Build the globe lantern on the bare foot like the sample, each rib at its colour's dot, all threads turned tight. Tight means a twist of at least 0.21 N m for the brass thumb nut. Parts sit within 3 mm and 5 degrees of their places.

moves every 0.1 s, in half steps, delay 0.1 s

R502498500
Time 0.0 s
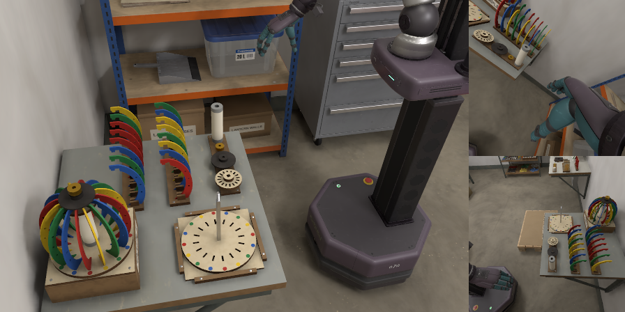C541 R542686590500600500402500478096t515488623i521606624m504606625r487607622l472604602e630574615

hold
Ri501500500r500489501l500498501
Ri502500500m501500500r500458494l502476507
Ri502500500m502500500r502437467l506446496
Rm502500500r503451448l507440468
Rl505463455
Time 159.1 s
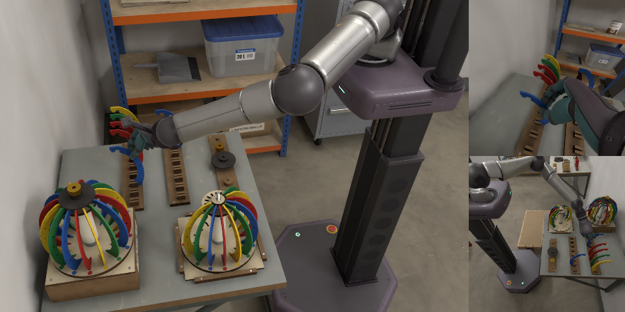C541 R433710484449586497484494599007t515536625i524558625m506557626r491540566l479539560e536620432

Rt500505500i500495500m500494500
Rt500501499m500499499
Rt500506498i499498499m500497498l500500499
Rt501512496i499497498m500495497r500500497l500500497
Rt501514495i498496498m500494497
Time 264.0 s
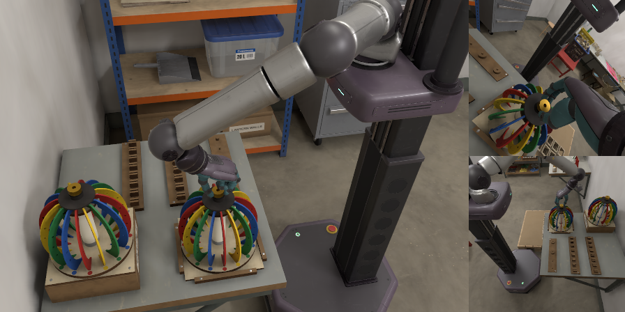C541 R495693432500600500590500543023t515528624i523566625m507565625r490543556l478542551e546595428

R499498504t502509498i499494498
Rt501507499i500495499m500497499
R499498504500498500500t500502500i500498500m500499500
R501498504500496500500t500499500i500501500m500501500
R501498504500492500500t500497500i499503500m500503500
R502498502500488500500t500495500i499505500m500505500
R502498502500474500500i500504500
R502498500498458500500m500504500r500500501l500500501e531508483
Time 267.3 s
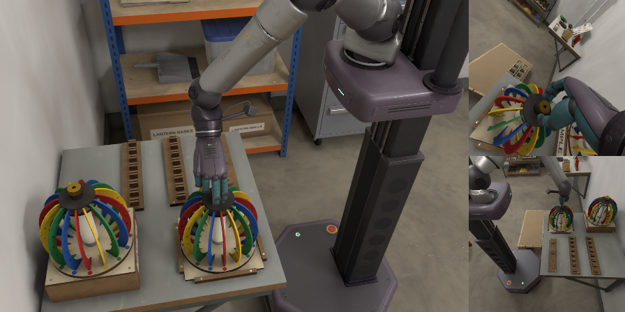C541 R496693432499600500524500403035t515522624i524572626m507572626r490540566l479538559e538573444

R499498506500366498500
R500498502500366498500
R500498500500372498500
R500498500502394498500
R502498502502424500500
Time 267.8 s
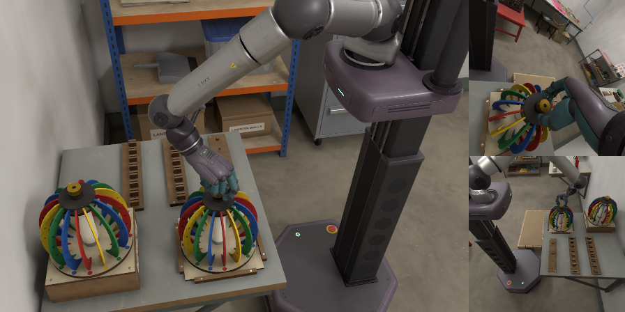C541 R495693432500600500595500469035t515522624i524572626m507572626r490540566l479538559e534584440

R502498502500458500500
R501498504500482500500
hold
R502500502
R502500502500500500500
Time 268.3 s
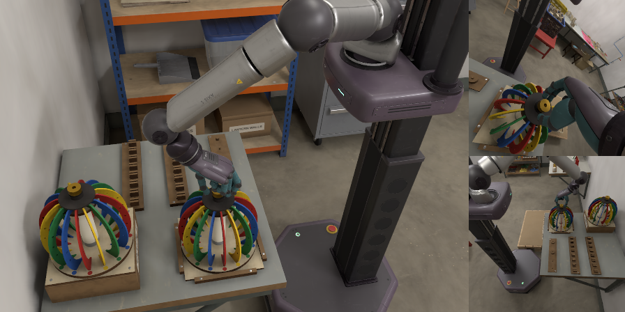C541 R495693433500600500600500503035t515522624i524572626m507572626r490540566l479538559e536588437

Rt500505500i500494500m500494499
R504498503500502500500
R504498501500504500500i500494500m500494500
R504498501500508500500t500504500i500496500m500496500
R502498502500510502500t501504499i500497499m500498499
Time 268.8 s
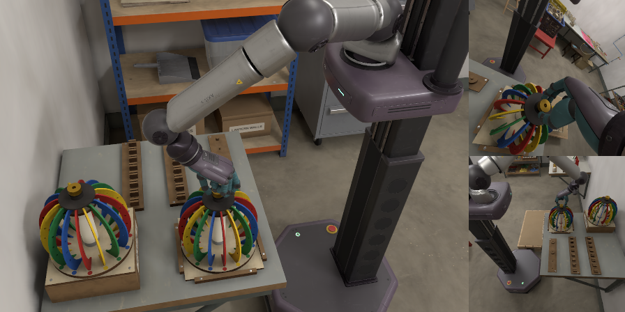C541 R495693432500600501600500502025t515526624i524567626m507566626r490540566l479538559e536588437

R502498502498518502500t501514496i499492497m499495497r500501498l500501498
R502498502498526502500t502523493i498488496m499491496r500500497l501500497
R502498502498540500500t502521494i498489497r500500497l501500497
R502498502500558500500i498489497m500491497r500500497l501501497
R502498502500586500500r500500497l501500497
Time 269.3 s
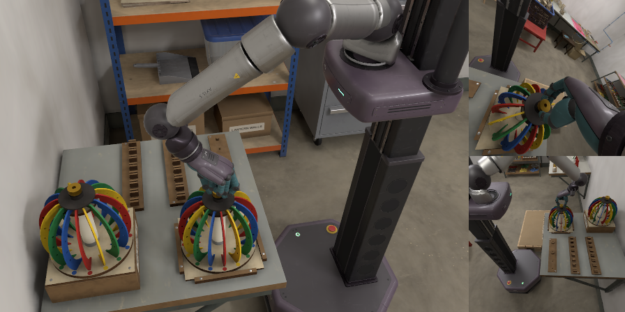C541 R495693433500600500599500483022t514528624i524565625m506565624r490540563l479539556e535586438

R502498502498610500500t503518494i499490497m500492497r500500497l500500498
R504498503498626500500t503516495m500493498r500500497l500500498
R504498503498632500500t502515496i499491498m500494498l500501498
R504498503500634500500t502515496i498492498r500501497
R504498503500634500500t502514496i498493498m500495498l500501499e531446509
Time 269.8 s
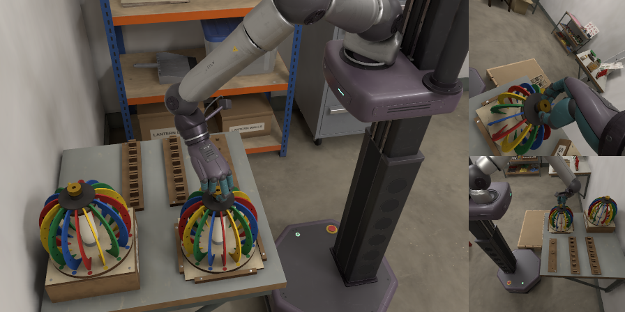C541 R495693433500600500552500415022t514527624i524564625m506564625r491540559l479540552e535577443

R504498503500632500500i499494498
R504498501498630502500t502513497m500496499r499501499l500501499
R504498501500626502500t503513497e557460484
R504498503500620502500t503514497r499501499l500501499
R504498503500616500500e579484458
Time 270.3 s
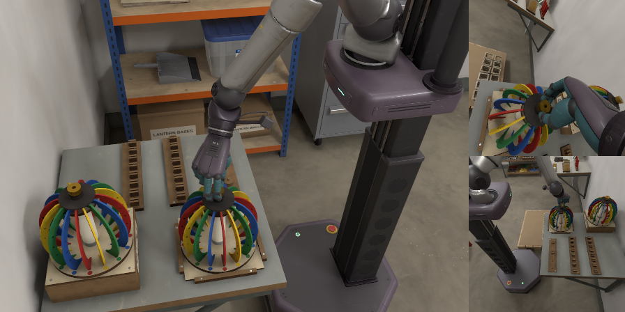C541 R496693433500600500458500409022t514527624i524564625m507565625r490542556l479541551e543566444

R504498503500614500500
R504498501500616500500t504513497i498495499r500501500
R504498501502618502500t504512497
R502498500502622502500t504511497
R502498498500626502500
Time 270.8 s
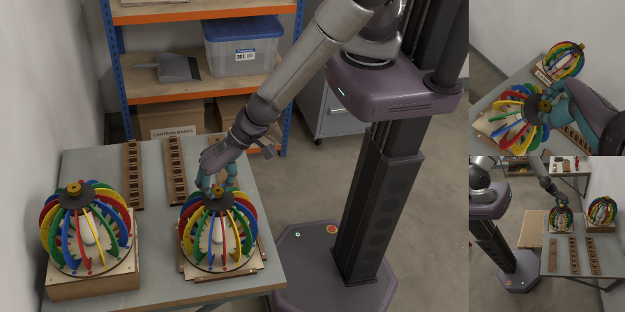C541 R496693433500600500403500474023t515528624i524565626m507565625r490543556l478542551e561565434

R503498496500626502500t501510497m499496498e619576435
R503498496500624500500t500511497
R501498496500622500500t501511497i499493498
R500498498502622500500t502514496i499492497m500495498
R500498498502624500500t502515496i499491497m500494498
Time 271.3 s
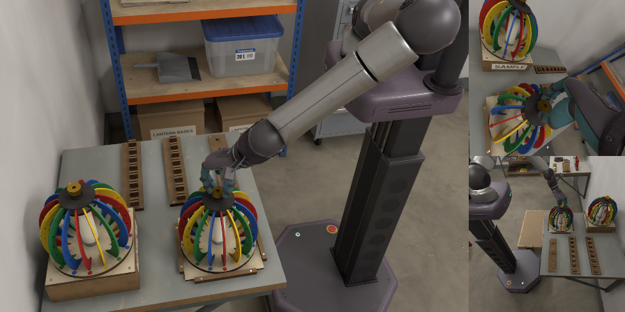C541 R496694433500600499422501563022t515528624i523565626m506565625r490543556l478542551e583579421

R500498498502626500500t502516496
R500498500500630500500t502517495i499490497m500493497
R500498500500632500500
R500498502498632498500t502516495
R500498502498632498500t502515496m500493498e387538523
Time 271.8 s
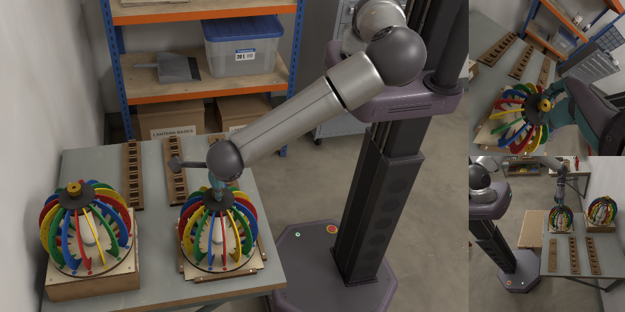C541 R496694432499600500508500600022t515529624i524565625m506565625r490543556l478542551e572593418

R500498502498632498500
R500498502500628498500
R500498502500606498500
R502498502498576498500
R502498502498542500500t502514496i498491498
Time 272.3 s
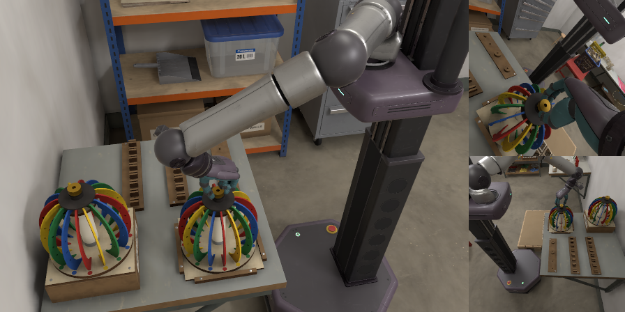C541 R495694432500600500584500555022t515528624i524565625m506565625r490543556l478542551e550598424

hold
R502498502500506500500i498492498m500494498
hold
Rt502513497
Rt502510498i499494499m500496499
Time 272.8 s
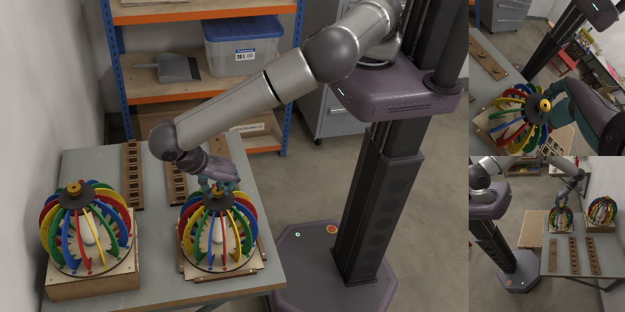C541 R495694432500600500590500543022t515528624i524565626m507565625r490543556l478542551e547598426

R502498502500498500500t500503499i500498499m500499499
R502498502500496502500t500499500i500501500m500501500
R502498502500492502500t500497500i500503500m500503500
R502498502500488500500t500495500i500505500m500505500
R502498502500474500500t500495500i499506500m500505500r500499502l500498504
R502498502500456500500t500497500i499504500r500498506l500499503e527508484
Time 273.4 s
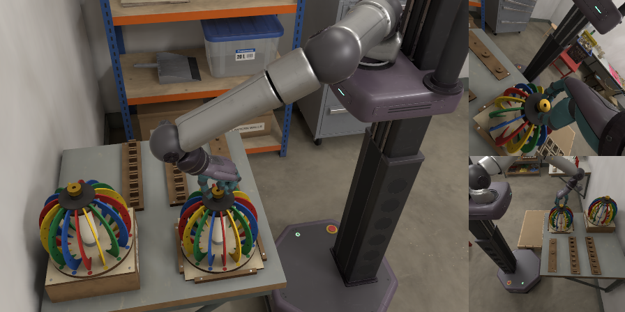C541 R495694432500600500588500548031t515524624i524570626m507570625r490543556l478542551e548597426

R504498503500424502500i500501500r500499504l501498505
R504500503500396502500l501499503
R504498503500374502500r500500502
R504498503500366502500l500500502e614480467
R502496502501364504500r500500502
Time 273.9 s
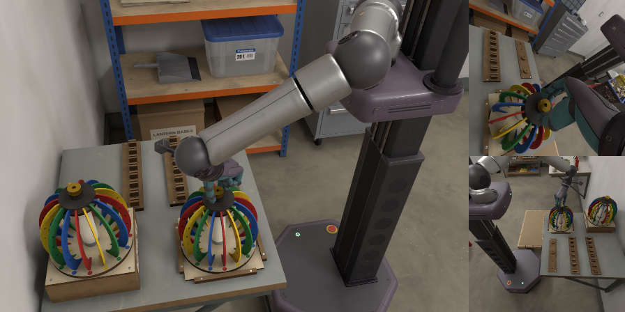C541 R496694432499600499539501592035t515522624i524572626m507572625r490541562l479539556e560596421

R503498505501364504500r500500502l500500502
R502496502501366506500r500500502
R503498505501368506500r500500502l501500502
R504498503503372507500
R503498505503374507500r500499501
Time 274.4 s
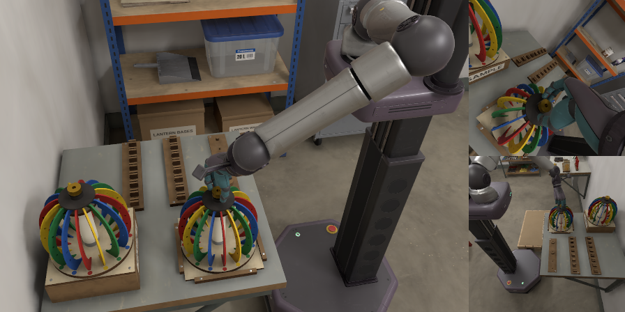C541 R496694432498600498444501583035t515522624i524572626m507572625r490541565l479539559e582588418

R504498503503378507500r500499501
R501498504503378505500
R501498504503376505500
R501498504503372505500e391442550
R502498502501370504500
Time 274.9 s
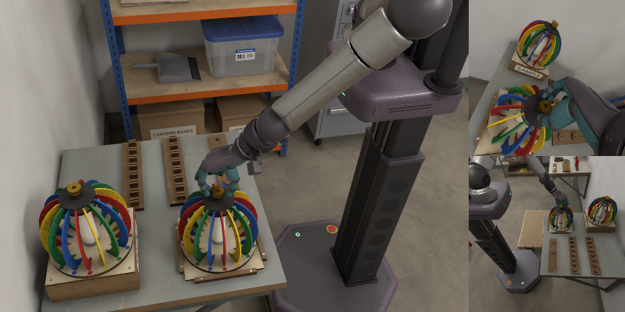C541 R495694433497600499400497505035t515522624i524572626m507572625r490540566l479539560e578574424

R504498501502370502500e378474556
R504498501502372500500
R504498503502374500500e395500551
R503498505502374500500
R501498506504372499500e420528530
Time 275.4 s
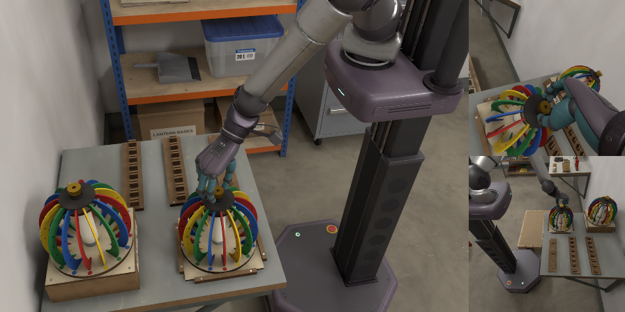C541 R495694432496600498439496421035t515522624i524572626m507572625r490540566l479539560e554568435

R501498506504368499500
R499498506504366499500
R501500506505364497500e451556501
R499500506505364497500
R499500506505364497500
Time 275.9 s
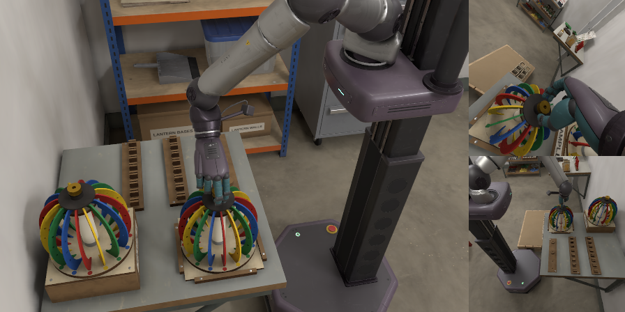C541 R496694432498600498533499406035t515522624i524572626m507572625r490540566l479539560e540575440

R499498504504366499500
R499498504502366498500
R500498502502370498500
R500498502502392498500
R500498502502422500500
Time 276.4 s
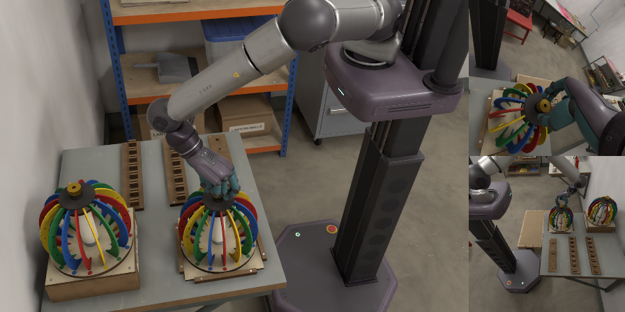C541 R495694432500600499597500477035t515522624i524572626m507572625r490540566l479539560e537587436

R502498502500458500500
R502500502500482500500
hold
hold
hold
